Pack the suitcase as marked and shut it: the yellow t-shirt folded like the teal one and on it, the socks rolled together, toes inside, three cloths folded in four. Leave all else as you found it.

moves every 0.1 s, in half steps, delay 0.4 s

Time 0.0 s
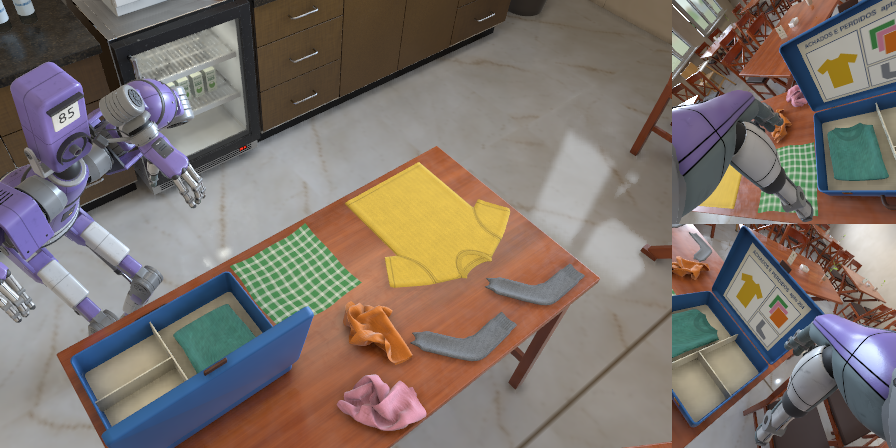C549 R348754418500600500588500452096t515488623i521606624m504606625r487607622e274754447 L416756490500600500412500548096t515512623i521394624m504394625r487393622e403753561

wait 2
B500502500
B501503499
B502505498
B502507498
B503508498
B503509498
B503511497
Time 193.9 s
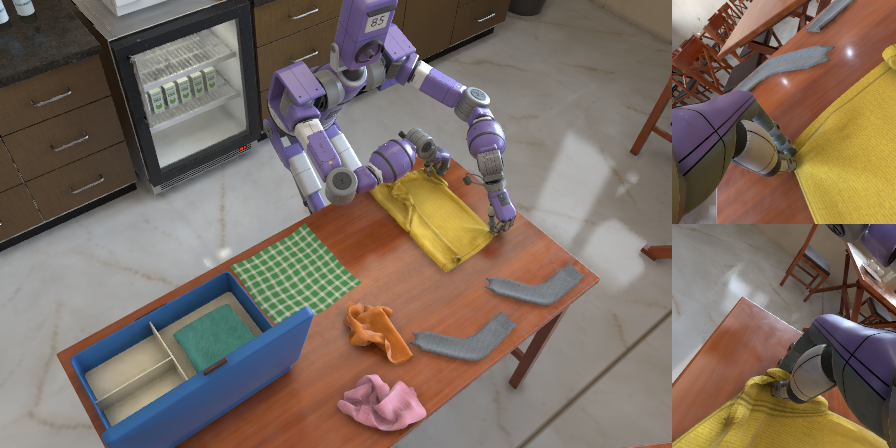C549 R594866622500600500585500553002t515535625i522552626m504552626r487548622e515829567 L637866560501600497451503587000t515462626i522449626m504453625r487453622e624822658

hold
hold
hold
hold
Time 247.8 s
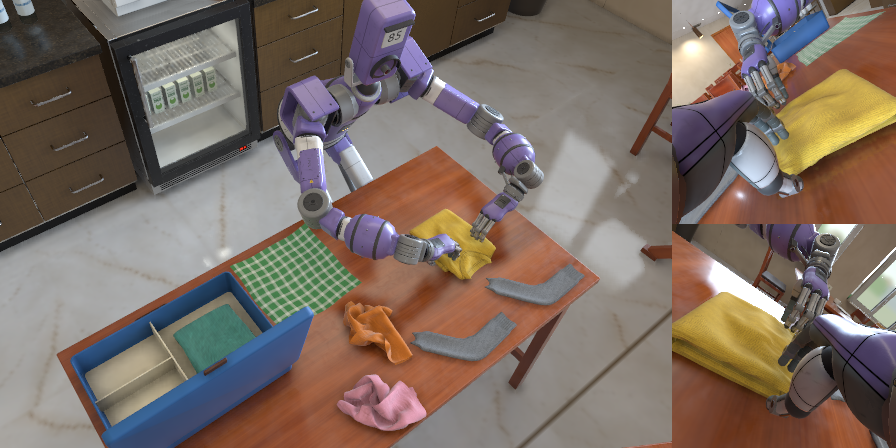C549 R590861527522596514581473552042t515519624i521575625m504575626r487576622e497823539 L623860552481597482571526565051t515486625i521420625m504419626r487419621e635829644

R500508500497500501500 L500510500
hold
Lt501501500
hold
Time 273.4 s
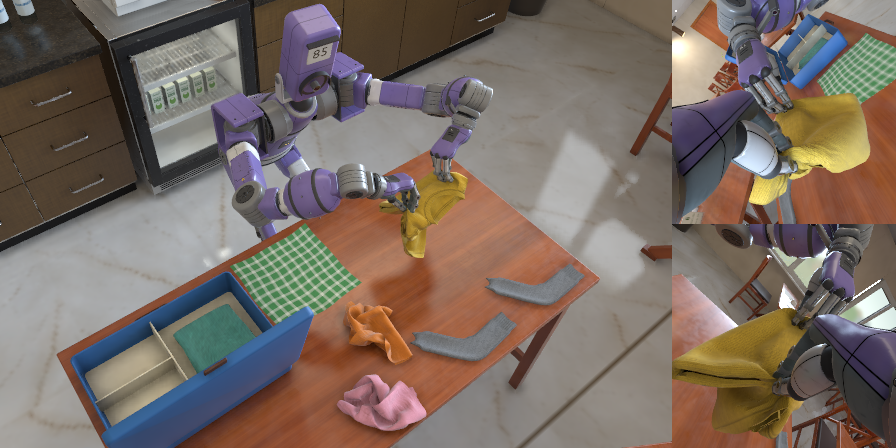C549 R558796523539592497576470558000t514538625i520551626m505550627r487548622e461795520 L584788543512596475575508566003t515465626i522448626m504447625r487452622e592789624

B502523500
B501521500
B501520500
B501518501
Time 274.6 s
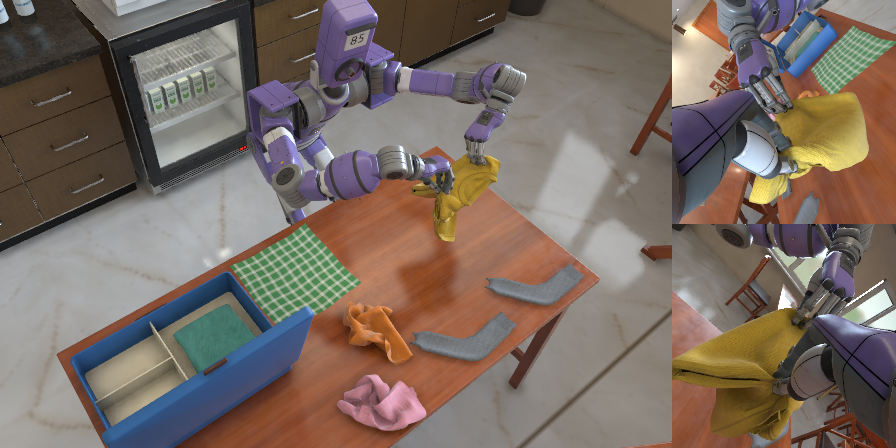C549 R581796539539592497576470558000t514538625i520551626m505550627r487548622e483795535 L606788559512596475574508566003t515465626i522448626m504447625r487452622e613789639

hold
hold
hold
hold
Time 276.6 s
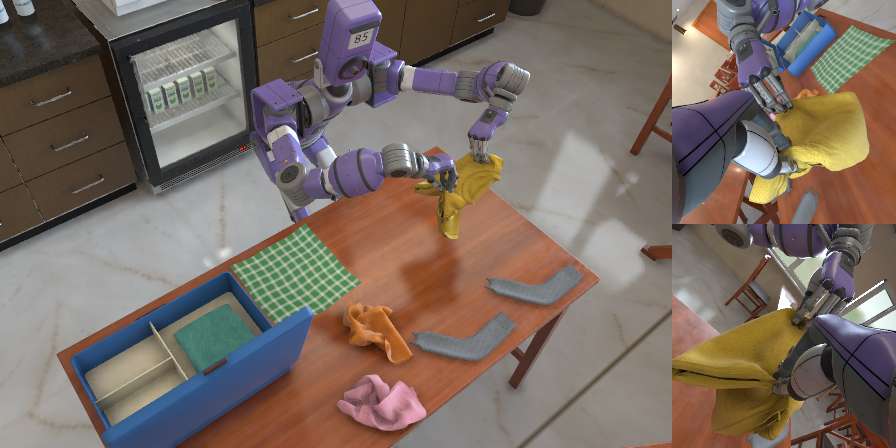C549 R583796540539592497576470558000t514538625i520551626m505550627r487548622e484795536 L608788559512596475574508566003t515465626i522448626m504447625r487452622e615789640

hold
hold
hold
hold
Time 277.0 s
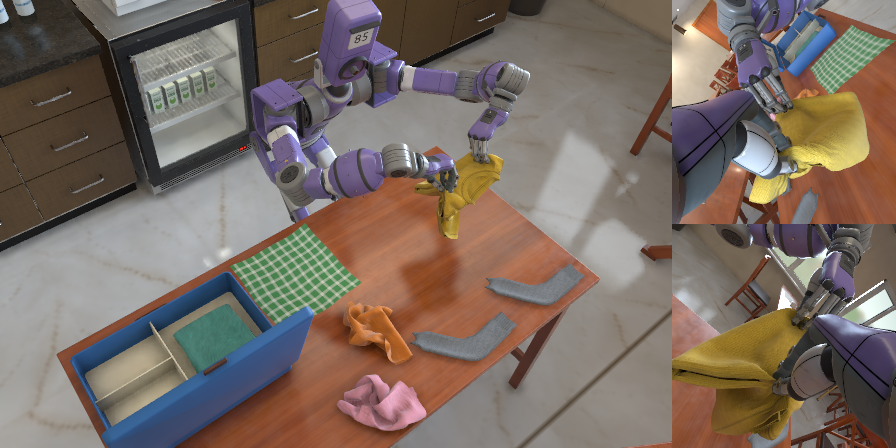C549 R583796540539592497576470558000t514538625i520551626m505550627r487548622e484795536 L608788559512596475574508566003t515465626i522448626m504447625r487452622e615789640

hold
hold
R521508502 L521508502
R542516504 L543518505
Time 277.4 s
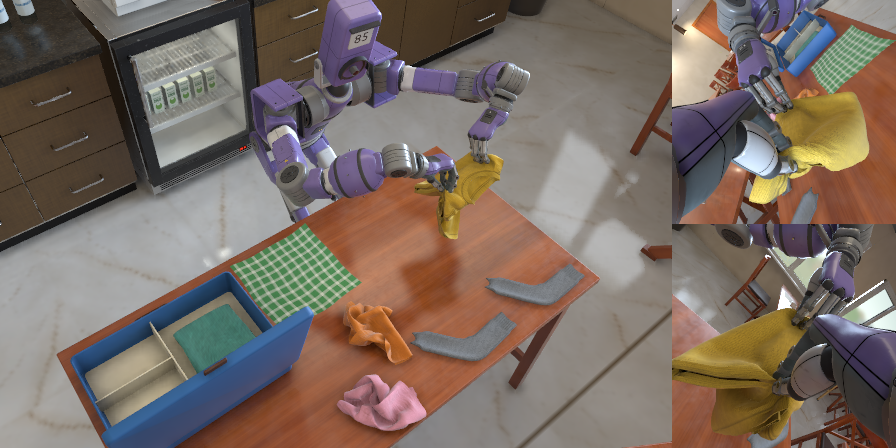C549 R583796540539592497576470558000t514538625i520551626m505550627r487548622e484795536 L608788559512596475574508566003t515465626i522448626m504447625r487452622e615789640

R561526505 L562528506
R567532505 L567532505
R563538504 L565536505
R559540504 L559538502
R557546504499500497500 L556540501501500498500
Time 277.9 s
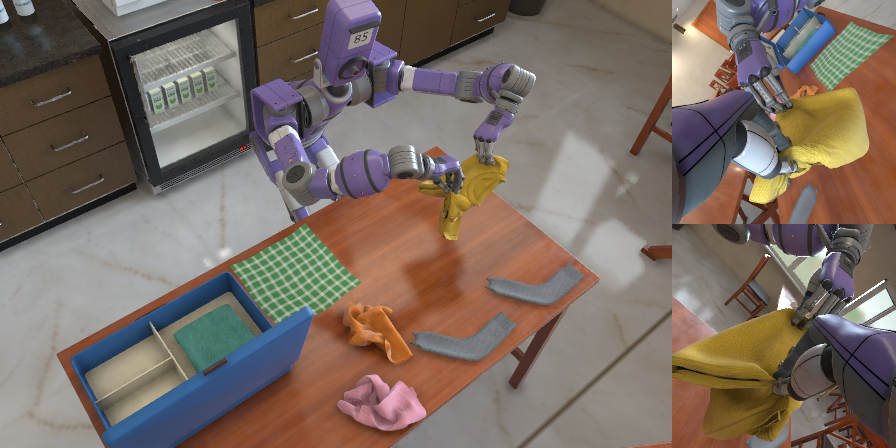C549 R591799541539592497576470558000t514538625i520551626m505550627r487548622e491796538 L616791560511596475575508566003t515465626i522448626m504447625r487452622e615791641

R553552502500500496500 L551542501
R539550501501500496500 L538542502503500497500
R523548501501500496500e511522504 L523540501
R496538499 L497532497
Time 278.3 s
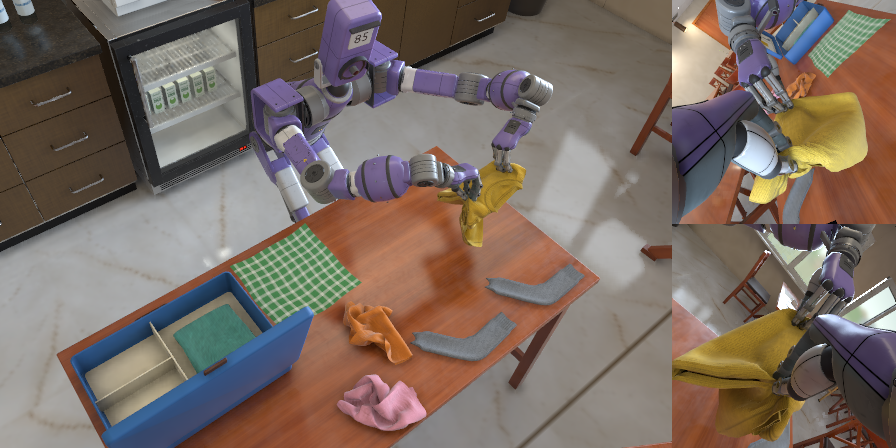C549 R603807542539592497576470558000t514538625i520551626m505550627r487548622e500798541 L628799561511596475575508566003t515465626i522448626m504447625r487452622e616793641

R470530494 L472528495
R452526491 L451524493e512528524
R441524491 L442524494
R440522493 L442524494
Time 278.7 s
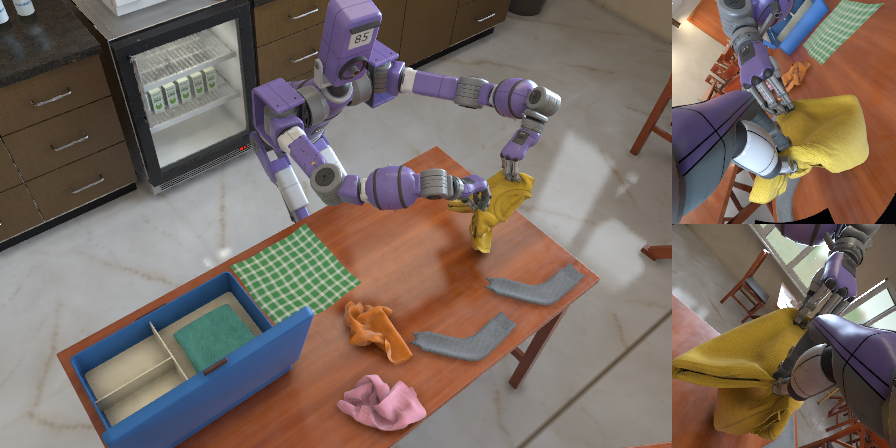C549 R609819542542591498575467558000t514538625i520551626m505550627r487548622e505804543 L634808561512596477575506566003t515465626i522448626m504447625r487452622e616797640

R446522495 L446522495499500502500
R447524498503498499500 L447522498
R448524501 L448522501497500503500
R448522501503500499500 L447522502
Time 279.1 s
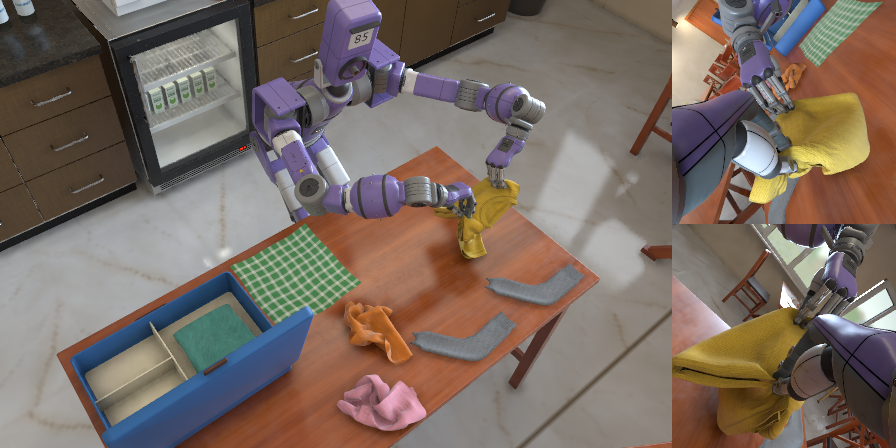C549 R598824540542591497575467558000t514538625i520551626m505550627r487548622e492810538 L623814559513596477575506566003t515465626i522448626m504447625r487452622e618803645

R450522501503500499500e442514494 L449522503499502504500
R449522499501498498500 L451522499
R450524497501498498500 L451522498
R450524495 L450524495499500502500
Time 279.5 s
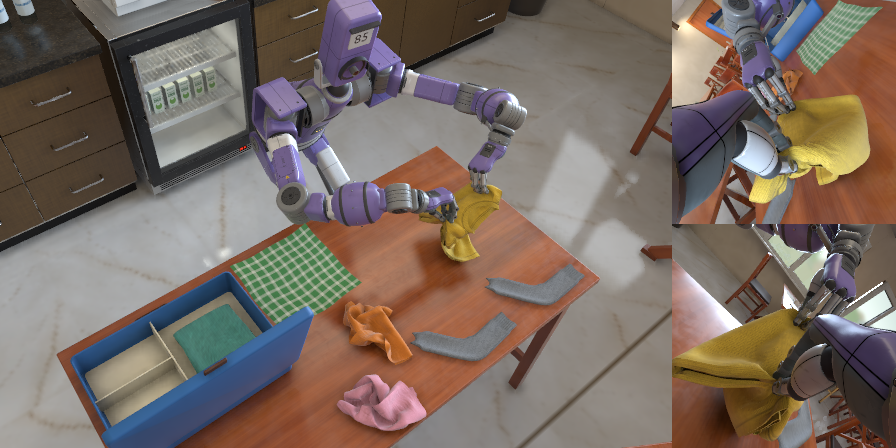C549 R588828540543590498574466558000t514538625i520551626m505550627r487548622e483814536 L613818559512596475575508566003t515465626i522448626m504447625r487452622e619807648

R453522494 L453524494
R452526491 L451526493e498512499
R454524490 L455526493e499508497
R463520491499500502500 L463522491
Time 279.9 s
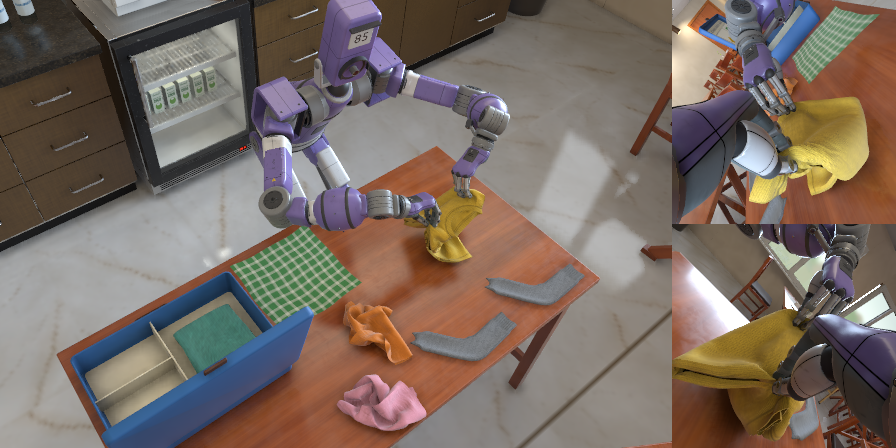C549 R575834540545589499573464558000t514538625i520551626m505550627r487548622e468819535 L601824559510596474575509565003t515465626i522448626m504447625r487452622e619812649

R474514494 L474514494
R486506497 L488506497
L496502500499500502500
L500500500
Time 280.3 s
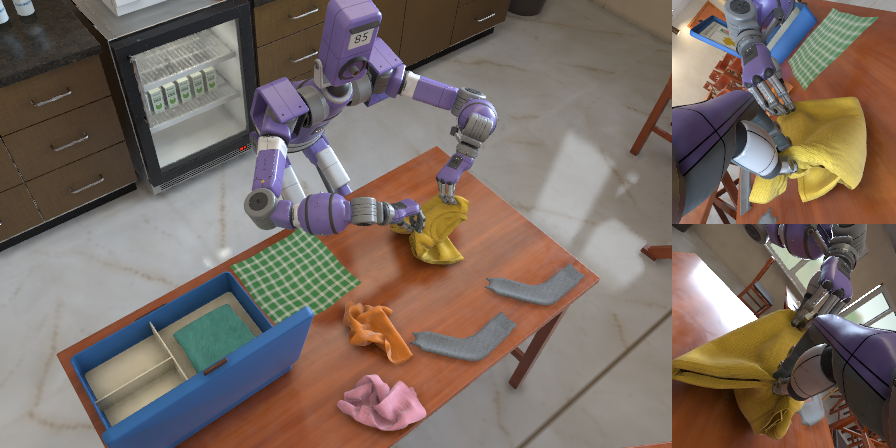C549 R566839538545590499573464558000t514538625i520551626m505550627r487548622e460821536 L592829557510596474575510565003t515465626i522448626m504447625r487452622e618814649

hold
hold
hold
hold
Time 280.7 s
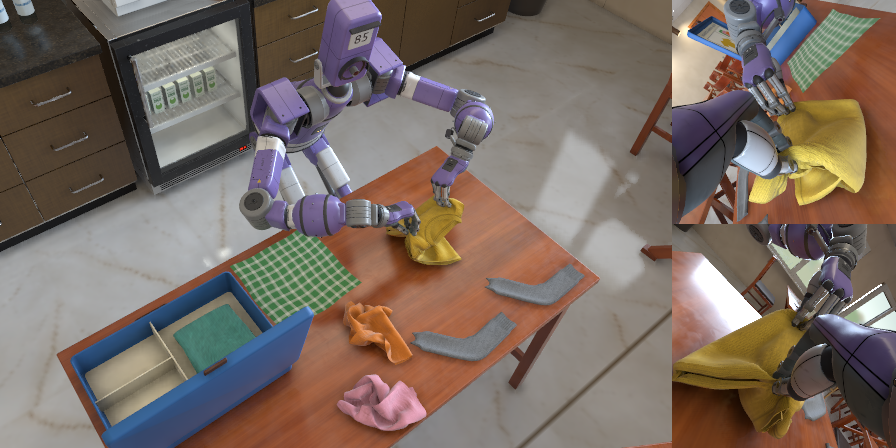C549 R564840537544590499573465558000t514538625i520551626m505550627r487548622e457822536 L589830557509596474575510565003t515465626i522448626m504447625r487452622e618816648

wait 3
R497496501504500500500 L496488500503500499500
R492490503507498499500 L488476502504500500500
R484490507508498497500 L481472503506500500500
R481490510510498497500 L478474506508498501500
R478494513511498500500 L475482509510498502500
R475498514511500504500e477494504 L474494511511500504500
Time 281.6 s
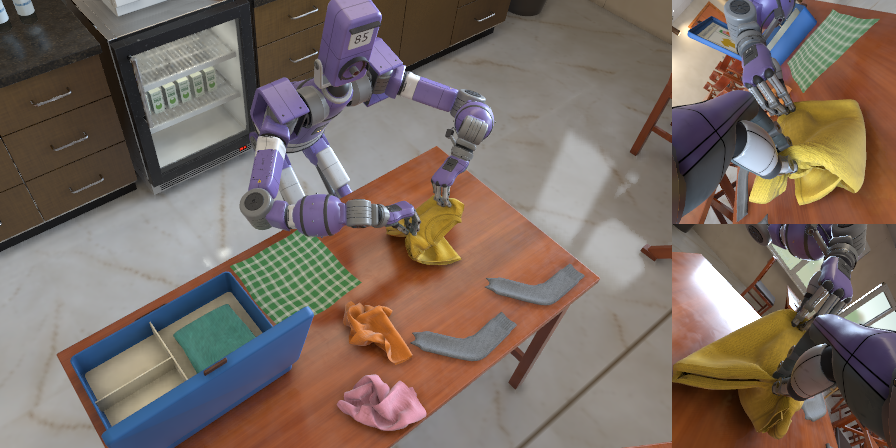C549 R564839538544590501573463557000t514538625i520551626m505550627r487548622e457822536 L589829557510596475575509565003t515465626i522448626m504447625r487452622e618814647

R477502514511500504500e480492503 L478500513510500506500
R483502510507500505500 L484500513507500505500
R491502507 L491502507503500503500
R497500501502500501500
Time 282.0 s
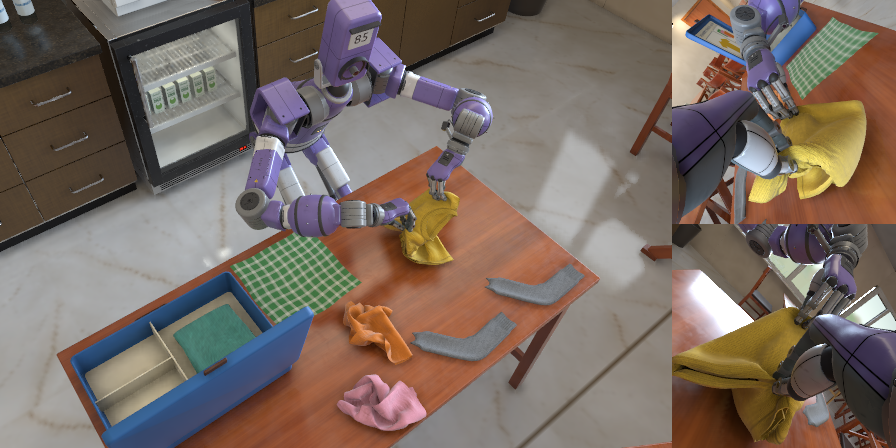C549 R559838540545589508572459556000t514538625i520551626m505550627r487548622e452822537 L583824558508598481574506567003t515465626i522448626m504447625r487452622e617811644

L500500500
hold
hold
hold
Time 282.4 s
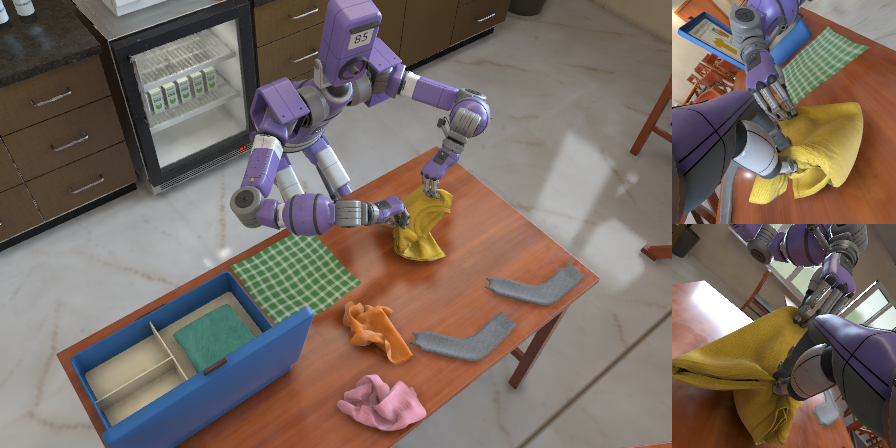C549 R556838542542590512573458554000t514538625i520551626m505550627r487548622e450821537 L580824561505599486574506567003t515465626i522448626m504447625r487452622e617811644

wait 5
R497500501 L499500502
R487502510497500501500 L491504511498500499500
R477504519494500500500 L481510520496500499500
R472506521492500499500 L473514524493500497500
R472510517490502498500 L473518519491502496500
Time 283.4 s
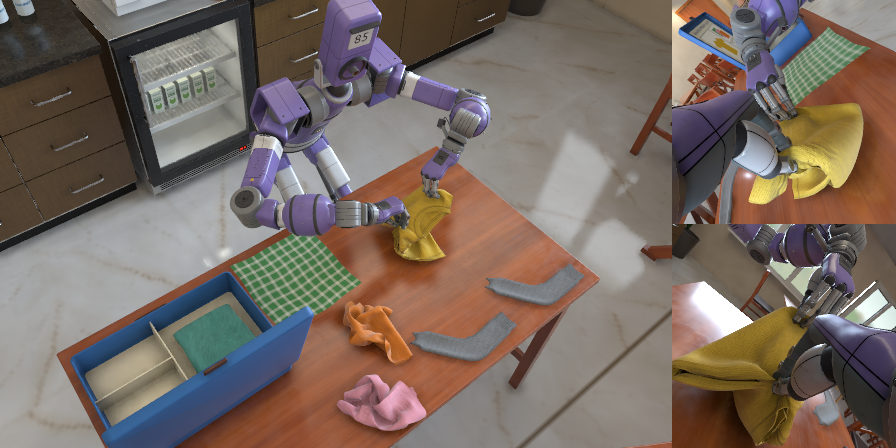C549 R556838542543590512573458553000t514538625i520551626m505550627r487548622e450821538 L580825561505599486574506567003t515465626i522448626m504447625r487452622e617811644

R475514507488502497500 L479522509489502496500
R485516494487500495500 L486522497490500494500
R491518485488500493500 L493522486488500493500
R496520479488500493500 L496524479488500493500
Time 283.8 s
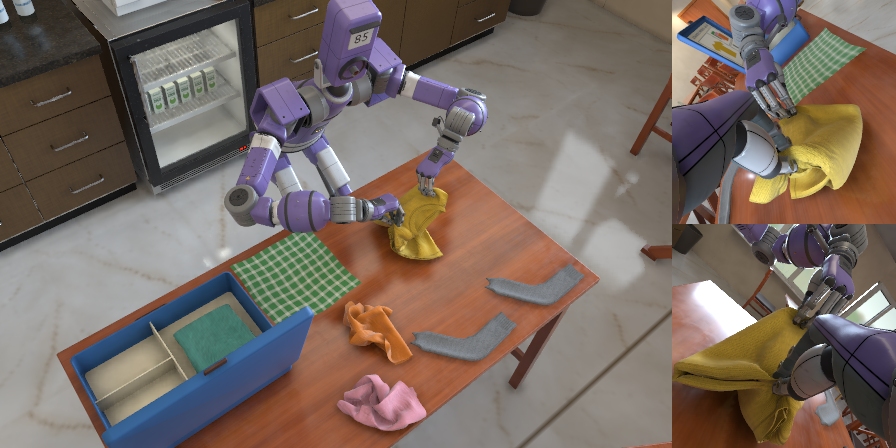C549 R552839545543590509573460555000t514538625i520551626m505550627r487548622e445821539 L577826564506598482574507567003t515465626i522448626m504447625r487452622e618813647

R500522472 L502524475491500496500
R505520465 L506522468496502500500e497506492
R509518463 L511522463497502503500e493508484
R510516459 L514522460497500503500e490514481
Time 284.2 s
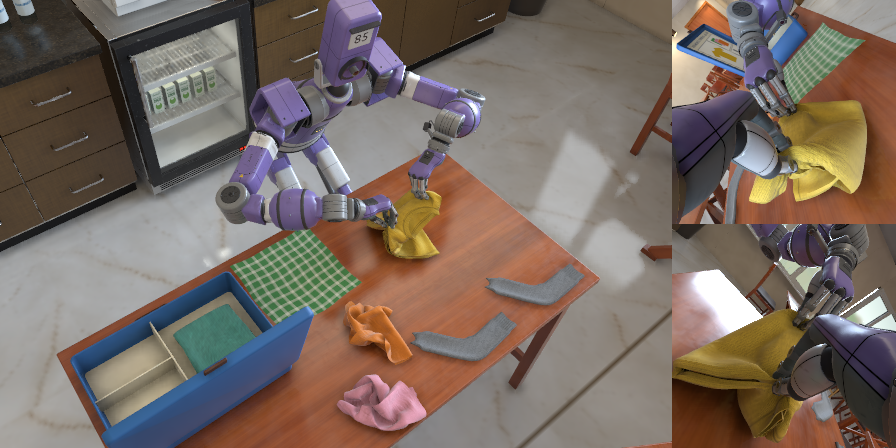C549 R548843544547588499572462558000t514538625i520551626m505550627r487548622e439822541 L573832563512595473575510565003t515465626i522448626m504447625r487452622e618818650

R510518459 L514524460499500504500
R510520459502500501500 L514526460498502506500
R509520461505500504500 L513528462501502509500
R509522461509500506500 L512530464503502510500
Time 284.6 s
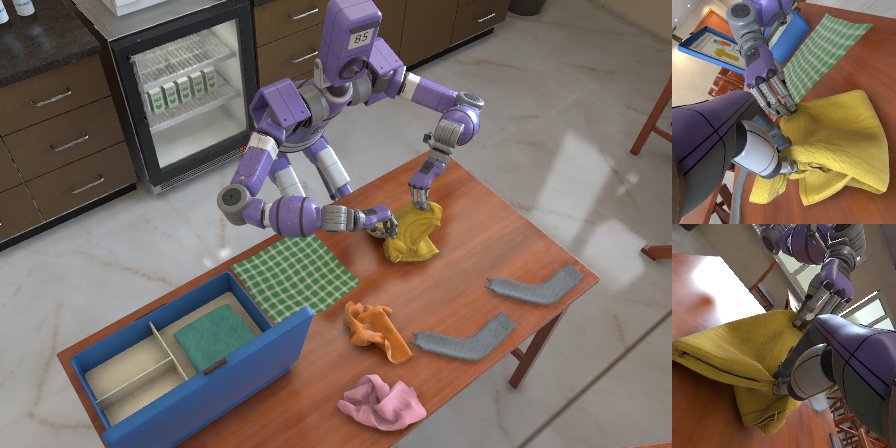C549 R549846537548588497572463559000t514538625i520551626m505550627r487548622e441824541 L575836556511594469576512564003t515465626i522448626m504447625r487452622e617819647

R511524463508500507500 L513532467504502510500
R510522465508502507500 L513532468504500512500
R508522469508502507500 L509530471504500512500
R507520473510500508500e533496492 L509530473506500511500
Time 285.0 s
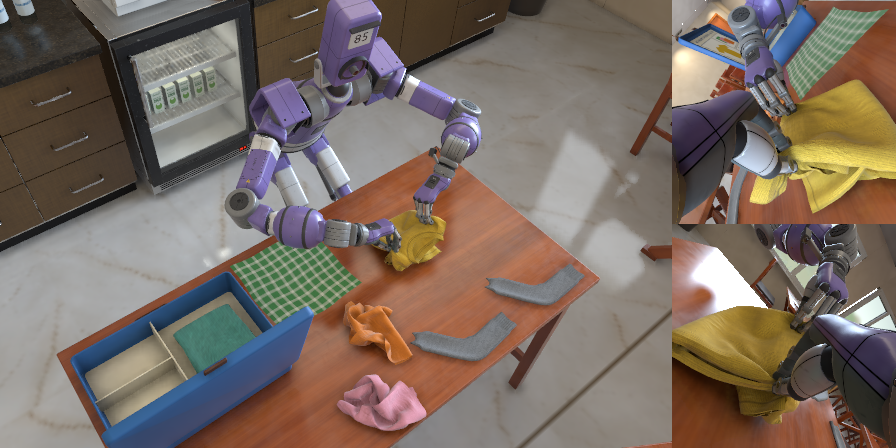C549 R552851527546589500572462558000t514538625i520551626m505550627r487548622e449827540 L578843547505595469576516563003t515465626i522448626m504447625r487452622e614824641

R508518475509500510500 L509528478506500511500
R506516479507502509500 L508528480504500512500
R506516481507502509500 L507528481504500512500
R505516483507500509500 L507526483504500512500
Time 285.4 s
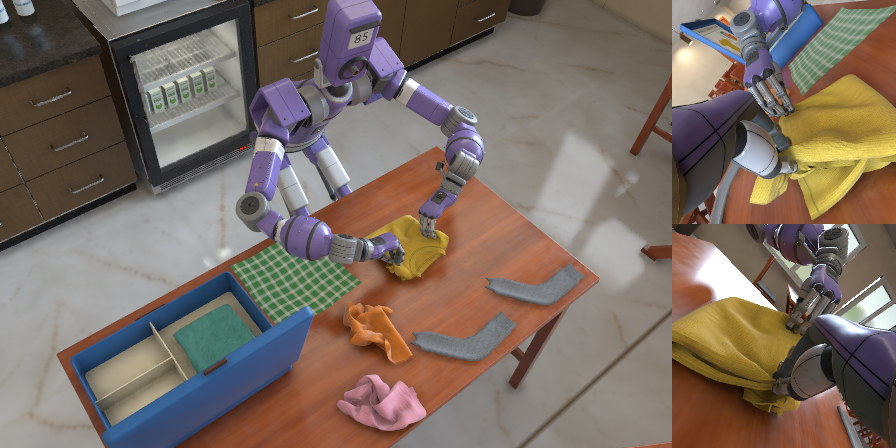C549 R554857520541591506574462555000t514538625i520551626m505550627r487548622e456827538 L580850540496596473575521563003t515465626i522448626m504447625r487452622e610827636

R506514485508500512500 L506528485506500513500
R505512487508500512500 L504526489504500510500
R502510490505500509500 L504520491503500510500
R500506494504500506500 L502514494503500508500
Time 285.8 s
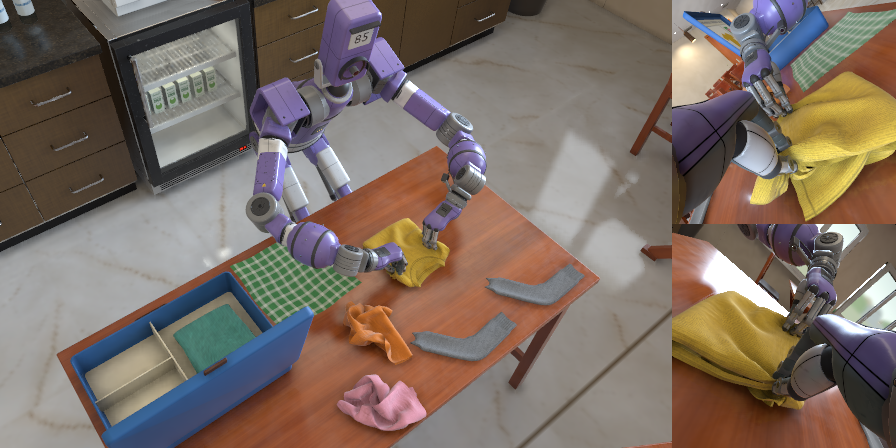C549 R555860516535593512577464553000t514538625i520551626m505550627r487548622e464827537 L581856536487596476573526564003t515465626i522448626m504447625r487452622e606830632

R501504498 L501508498
L500504500
hold
hold
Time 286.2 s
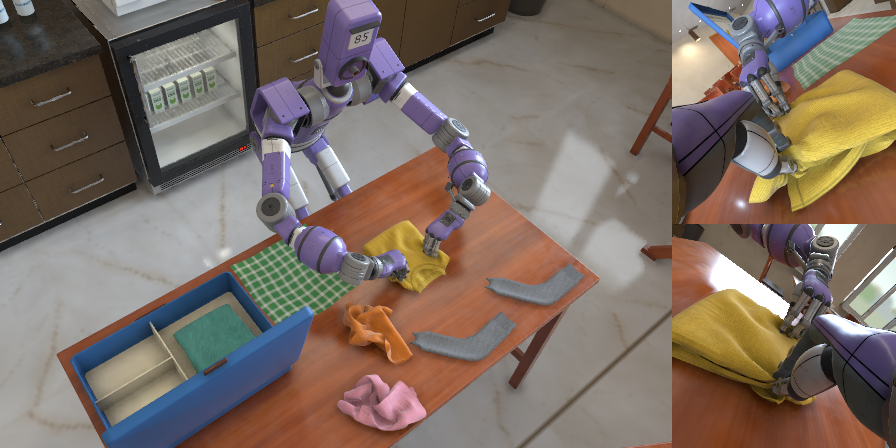C549 R555862513529594516579467551000t514538625i520551626m505550627r487548622e468826537 L582861534480596479571529564003t515465626i522448626m504447625r487452622e604832629

hold
L502500501t501481494i498510496m500504498r501500500
L502500501503502497500t500493497i499496501m500494500r500491501
L504498501504502495500t500510499i499482501m500482501r499481501
L503498503504500495500t500519499i499477500m500477500r500473499
L505498504504498495500t500521499i499477497m500482499r501478500
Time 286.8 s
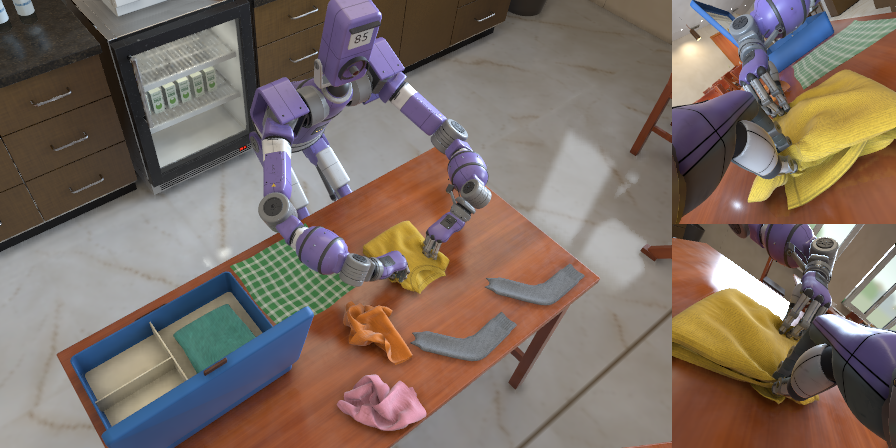C549 R556863513527595517580468551000t514538625i520551626m505550627r487548622e470826537 L582862533478595480570530565003t515465626i522448626m504447625r487452622e604832628

L505498504504500495500t500513499i500487498m500490499r501488499
L505496504504500495500t500504500r501496499
L505496504504500495500r500499499
L504496506504500495500
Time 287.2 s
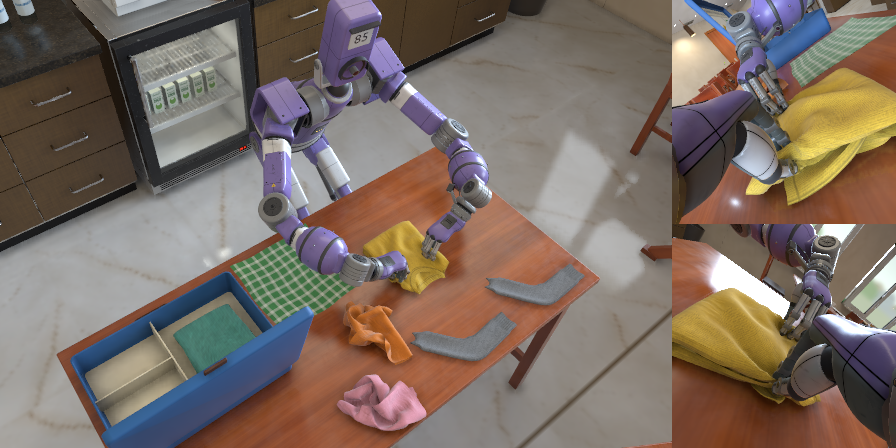C549 R555863513527595517580468551000t514538625i520551626m505550627r487548622e470826537 L582862534481597483571526565032t515476625i521431627m504429626r487430622e604831628

L504496506504500495500t500499500
L504494506504500495500
L504490506e507484503
L504490506
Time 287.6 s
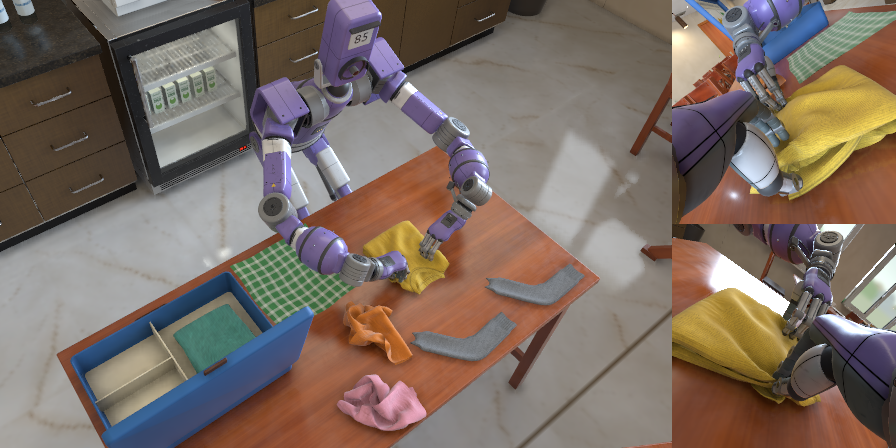C549 R555863513527595517580468551000t514538625i520551626m505550627r487548622e470826537 L583861535484598485572522566047t515485624i521422625m504423625r488423621e604829628

L502492505
L501496503
hold
hold
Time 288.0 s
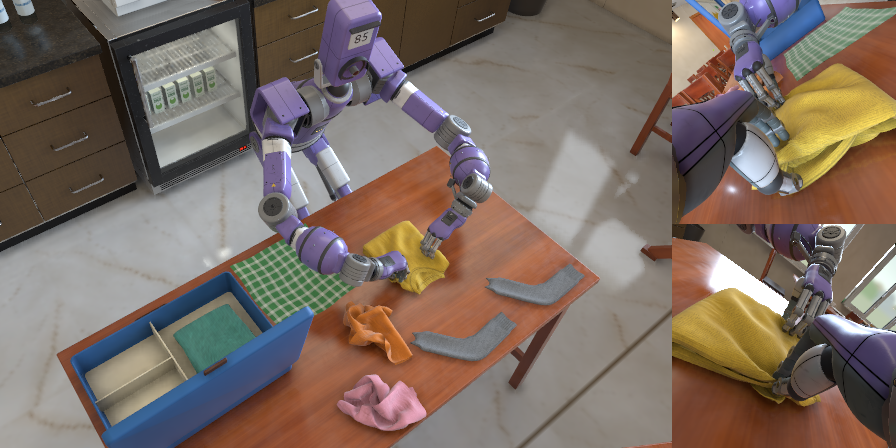C549 R555863513527595517580468551000t514538625i520551626m505550627r487548622e470826537 L585859537487598488573517566046t515484625i521422625m504422625r487422621e606826629

hold
hold
hold
hold
hold
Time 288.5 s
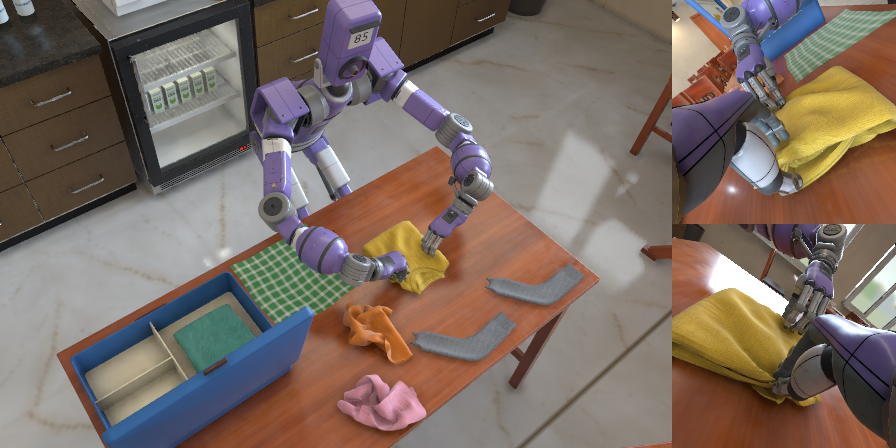C549 R556863513527595517580468551000t514538625i520551626m505550627r487548622e470826537 L585859537487598488573518566046t515484625i521422625m504422625r487422621e606826629

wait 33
L498504499t500497500i500503500m500502500r500503500
L498508499503500499500t500495500i500505500m500505500r500505500
L498514499t500495500
L498516499501500498500t500499500i500501500m500501500r500503500
L496516499501500498500t500495499i500502500m500501500r500505500
L496516499t500499500m500502500r500501500
L498516499t500497500m500501500r500503500
L498516499501500498500t501492498i500505499m500503499r500503500
